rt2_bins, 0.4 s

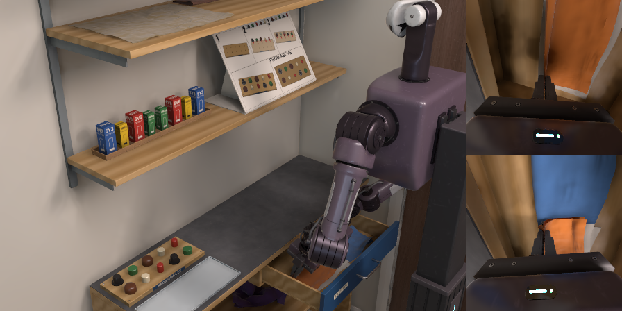R 333 -85 751, 35 1 -94, -93 -3 -35, 3. L 327 111 744, 36 1 -93, -93 -2 -36, 2. Base. Camera -543 1366 1966, 60 -66 -45, -74 -67 -1

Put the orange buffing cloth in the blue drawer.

0 136 129 121 129 119 128 255 136 128 120 128 120 128 255 128 128 128
